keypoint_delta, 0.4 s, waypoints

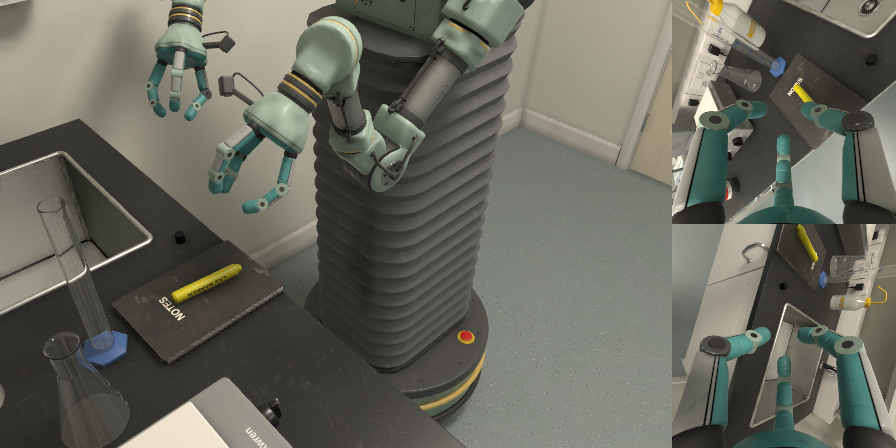R -286 492 948, -7 67 -74, -72 -54 -43, 37, tips 0 -27 146, 23 13 146, -23 14 146. L -148 478 677, -58 67 -47, -40 27 88, 46, tips 0 31 146, 27 -15 146, -27 -16 147. Camera 648, 0 62 78, 100 1 0

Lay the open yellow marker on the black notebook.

done
